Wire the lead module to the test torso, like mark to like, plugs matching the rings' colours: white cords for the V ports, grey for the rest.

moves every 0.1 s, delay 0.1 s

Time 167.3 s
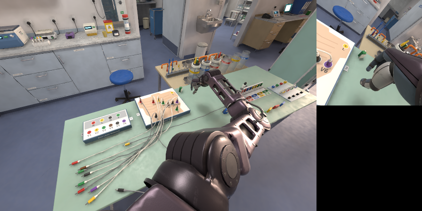C548 R558628393497600503480497598012t513522604i513556605m506537562r491534555l482532550e576588304 E444548

R551501485502492493500e506504486
R549504481501492493500
R543513478501493493500
R536523476501493493500
R525526477500493493500
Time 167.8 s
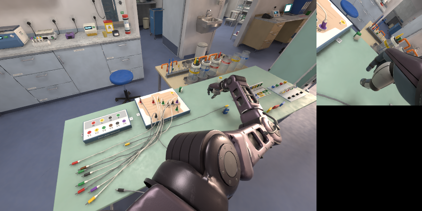C548 R586634383510599506465497594012t513522604i513556605m506537562r491534555l482532550e580591294 E444548

R515525480500494493500
R507516488500496495500
R501506495
hold
hold
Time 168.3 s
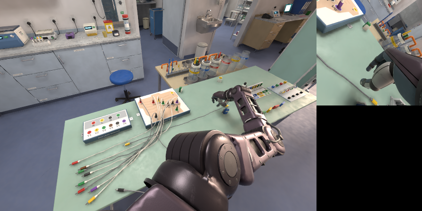C548 R591641377516599507459500591012t513522604i513556605m506537562r491534555l482532550e580593289 E444548

hold
B496494500
B488483500
B479471500
B473462500
B469456500
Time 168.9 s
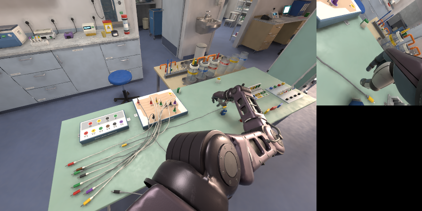C548 R592641378516598507460500591012t513522604i513556605m506537562r491534555l482532550e583593291 E444548

B470457500
B474463500
B481472500
B489485500
hold
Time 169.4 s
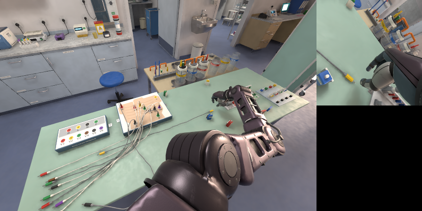C548 R590642377515599507459500591012t513522604i513556605m506537562r491534555l482532550e579593289 E443548

hold
hold
hold
hold
hold
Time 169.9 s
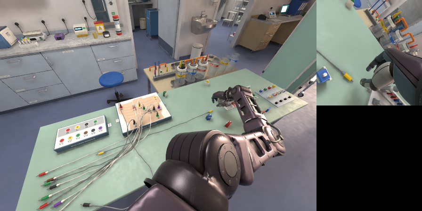C548 R591641377516598507459500591012t513522604i513556605m506537562r491534555l482532550e581593290 E444548

hold
hold
R497514499499501502500t500504500i500498500
R496529500498503504500t501508498i501493498m500500498r500500498l500501499
R496534501498503504500t500503500i500498500m499500500r501500500l500501500
